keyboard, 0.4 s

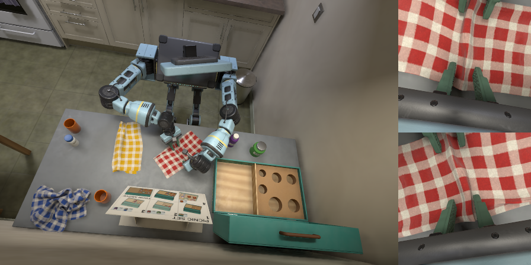R 4 1095 422, 28 89 -36, -78 0 -63, 31. L 77 1095 339, -28 89 35, 78 0 63, 31. Base. Camera 1111, 12 90 43, 99 -13 0

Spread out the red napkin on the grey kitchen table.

R> x1
